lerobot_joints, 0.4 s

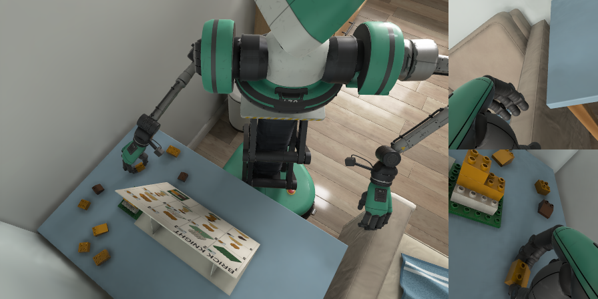R joints -45 9 42 122 18 -51 31, 183 -533 737, 0 -1 -100, 62 -79 1, 26, tips 15 27 124, 23 68 125, 6 68 124, -10 40 61, -21 39 55. L joints 47 92 -89 139 -6 -42 91, 352 269 814, 16 -3 -99, -98 9 -17, 46, tips 15 -17 124, 21 -77 125, 4 -78 125, -12 -78 122, -27 -80 109. Torso joints 265. Base. Camera 630 -123 1782, -46 -7 -89, -7 100 -4
{"right_j1.pos": -45.1, "right_j2.pos": 9.3, "right_j3.pos": 42.1, "right_j4.pos": 122.0, "right_j5.pos": 18.3, "right_j6.pos": -50.8, "right_j7.pos": 30.6, "right_grip.pos": 27, "right_thumb_x.pos": 15.2, "right_thumb_y.pos": 27.2, "right_thumb_z.pos": 123.9, "right_index_x.pos": 23.1, "right_index_y.pos": 67.9, "right_index_z.pos": 125.2, "right_middle_x.pos": 6.4, "right_middle_y.pos": 68.1, "right_middle_z.pos": 124.5, "right_ring_x.pos": -9.7, "right_ring_y.pos": 40.0, "right_ring_z.pos": 61.4, "right_little_x.pos": -21.1, "right_little_y.pos": 39.5, "right_little_z.pos": 55.5, "left_j1.pos": 46.9, "left_j2.pos": 92.4, "left_j3.pos": -88.5, "left_j4.pos": 138.5, "left_j5.pos": -5.9, "left_j6.pos": -41.9, "left_j7.pos": 91.2, "left_grip.pos": 47, "left_thumb_x.pos": 14.9, "left_thumb_y.pos": -16.8, "left_thumb_z.pos": 124.2, "left_index_x.pos": 20.9, "left_index_y.pos": -77.2, "left_index_z.pos": 125.4, "left_middle_x.pos": 4.1, "left_middle_y.pos": -77.5, "left_middle_z.pos": 124.9, "left_ring_x.pos": -12.4, "left_ring_y.pos": -78.2, "left_ring_z.pos": 121.7, "left_little_x.pos": -27.5, "left_little_y.pos": -79.7, "left_little_z.pos": 109.3, "t1.pos": 265.1, "forward.pos": 0.0, "left.pos": 0.0, "turn_left.pos": 0.0}

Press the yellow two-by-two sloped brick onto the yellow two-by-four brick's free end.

{"right_j1.pos": -45.2, "right_j2.pos": 18.0, "right_j3.pos": 46.2, "right_j4.pos": 126.9, "right_j5.pos": 27.2, "right_j6.pos": -58.4, "right_j7.pos": 27.7, "right_grip.pos": 12, "right_thumb_x.pos": 18.1, "right_thumb_y.pos": 54.0, "right_thumb_z.pos": 113.9, "right_index_x.pos": 21.3, "right_index_y.pos": 51.9, "right_index_z.pos": 120.2, "right_middle_x.pos": 6.0, "right_middle_y.pos": 54.2, "right_middle_z.pos": 119.5, "right_ring_x.pos": -9.7, "right_ring_y.pos": 40.4, "right_ring_z.pos": 58.0, "right_little_x.pos": -21.1, "right_little_y.pos": 40.7, "right_little_z.pos": 52.6, "left_j1.pos": 46.9, "left_j2.pos": 92.3, "left_j3.pos": -88.5, "left_j4.pos": 138.5, "left_j5.pos": -5.7, "left_j6.pos": -42.0, "left_j7.pos": 91.1, "left_grip.pos": 48, "left_thumb_x.pos": 14.8, "left_thumb_y.pos": -16.5, "left_thumb_z.pos": 124.3, "left_index_x.pos": 20.9, "left_index_y.pos": -77.7, "left_index_z.pos": 125.1, "left_middle_x.pos": 4.1, "left_middle_y.pos": -78.1, "left_middle_z.pos": 125.2, "left_ring_x.pos": -12.4, "left_ring_y.pos": -78.3, "left_ring_z.pos": 121.6, "left_little_x.pos": -27.4, "left_little_y.pos": -79.7, "left_little_z.pos": 109.3, "t1.pos": 265.1, "forward.pos": 0.1, "left.pos": 0.1, "turn_left.pos": 0.0}
